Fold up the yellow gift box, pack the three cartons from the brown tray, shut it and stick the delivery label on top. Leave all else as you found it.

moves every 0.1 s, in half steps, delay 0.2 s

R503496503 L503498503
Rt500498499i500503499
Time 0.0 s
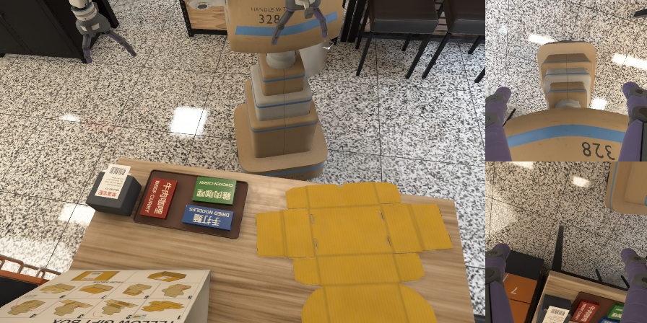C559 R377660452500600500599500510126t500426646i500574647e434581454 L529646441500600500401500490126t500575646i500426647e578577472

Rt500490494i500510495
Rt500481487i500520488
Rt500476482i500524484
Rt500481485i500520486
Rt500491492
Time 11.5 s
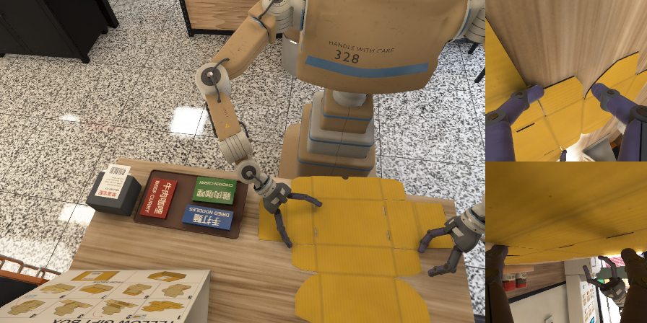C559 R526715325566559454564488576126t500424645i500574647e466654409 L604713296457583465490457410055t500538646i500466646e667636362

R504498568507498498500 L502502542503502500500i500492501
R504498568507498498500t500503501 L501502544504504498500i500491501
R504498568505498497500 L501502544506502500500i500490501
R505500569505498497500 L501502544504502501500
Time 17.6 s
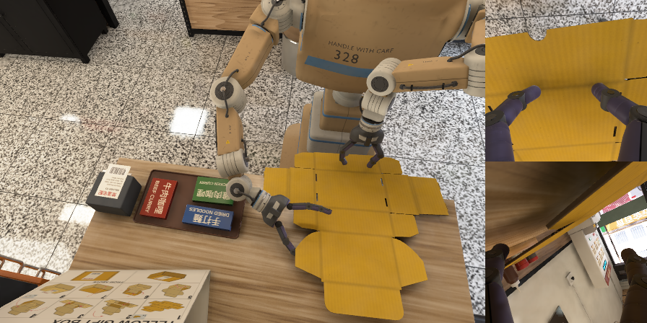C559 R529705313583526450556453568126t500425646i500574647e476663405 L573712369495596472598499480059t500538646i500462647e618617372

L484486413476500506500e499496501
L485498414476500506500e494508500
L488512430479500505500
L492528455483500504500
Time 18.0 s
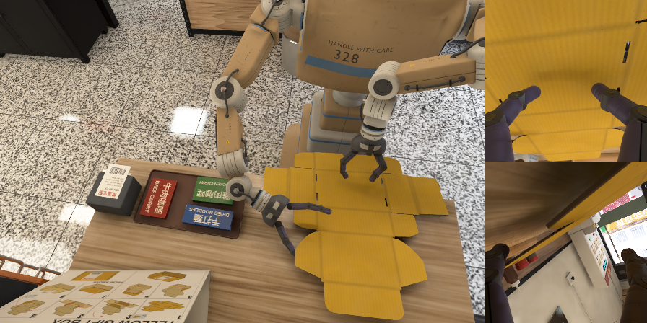C559 R529705313583526450556453568126t500425646i500574647e476663405 L570708354493591460598499481059t500538646i500462647e618615372

L499538480489500503500
L501540496e494544492
R502492504499500499500 L501530501e502544489
R499472510495496493500 L503520503
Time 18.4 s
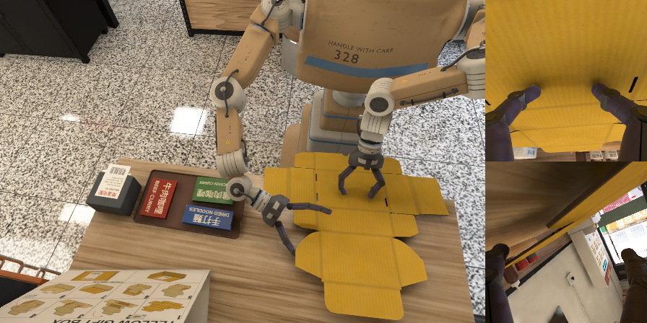C559 R529705313582526450556453568126t500425646i500574647e476663405 L568715345491587451598500481059t500538646i500463646e616622371

R494452516492492488500t500501501 L504518504
R490438529489484485500t500502501 L504518504501502499500
R491432540488478489500
R493432547488474492500 Li500499502
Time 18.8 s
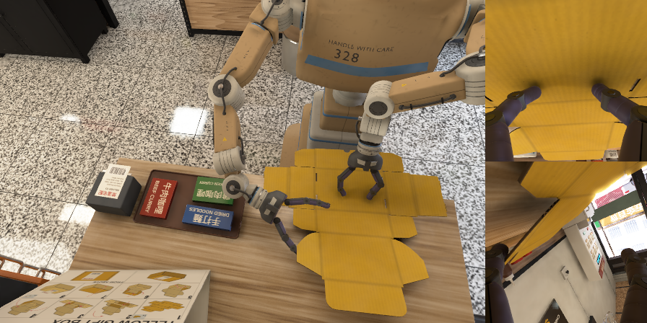C559 R528699315586519452550452572126t500424646i500574647e474663406 L568716345490586450598500481059t500538646i500463646e617625371

R497432554491472492500
R500438557494474495500t500503501 Li500498502
R501444562496476499500 Lt500500501
R502452566499476501500t500501500 Li500498502
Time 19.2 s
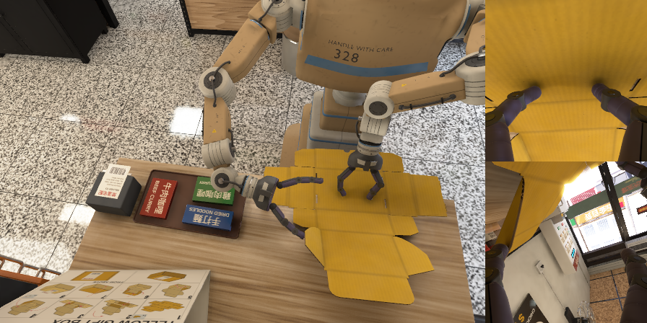C559 R526685326594510468533455583126t500424646i500574647e469658408 L568716345490586450598500480059t500538646i500463646e617625371

R507456570500478503500t500499500
R510464573504480504500
R511470577504482504500 Li500498503
R512478580504484504500
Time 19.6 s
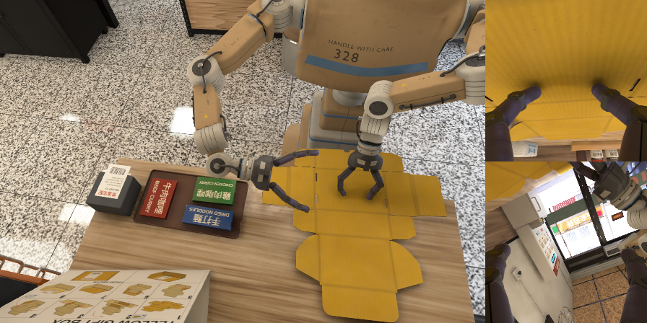C559 R527675341598511482521456587126t500426646i500574647e461652414 L568716345490586450598500480058t500538646i500463646e617625371

R513486581504488504500 Li500497503
R516496576
R518506570499498501500
R518516570 Li500496502
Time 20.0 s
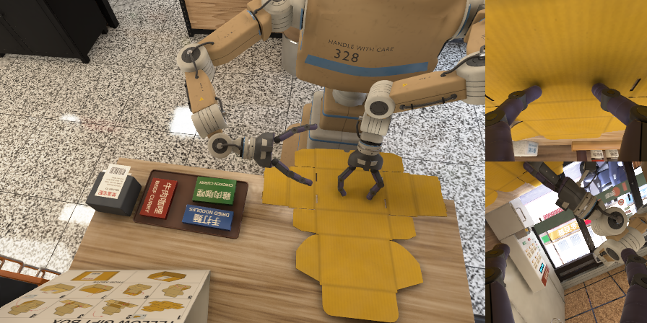C559 R529671357599514492514454588126t500425646i500574647e454649423 L568716345489586450598500480058t500538646i500463647e617624370

R515518559
R493508505500500503500 Li500495502
R470496446500502506500
R452500422502504507500
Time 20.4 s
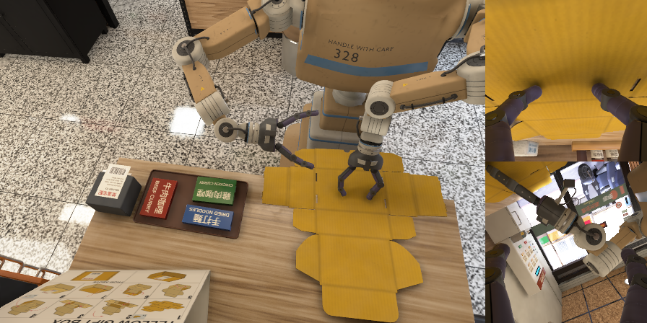C559 R531675369598515491515455588126t500425646i500574647e449651433 L568716345489586450598501480058t500538646i500463647e618625370

R445512427503508508500
R443530438503508511500 Li500495501
R450548448505510512500 Li500494501
R466568457506510514500
